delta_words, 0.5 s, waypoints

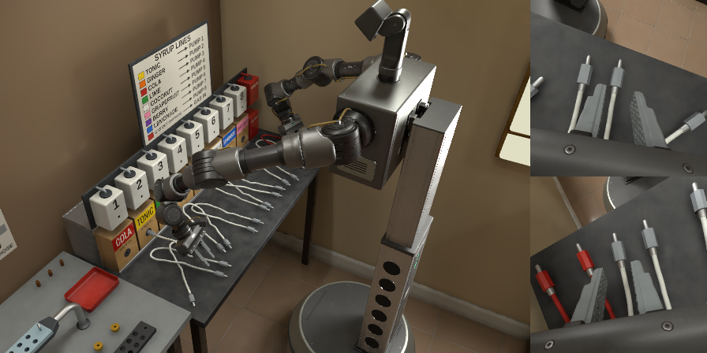R 169 1229 1776, 41 82 -40, -70 0 -71, 28. L -176 1227 1095, 57 80 -21, -34 0 -94, 29. Camera 1295, 1 62 78, 100 -1 0

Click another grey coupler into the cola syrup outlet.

R right 24 down 36 near 26 tipnear 2 ccw 2 tipright 1 L right 32 down 38 near 10 cw 1
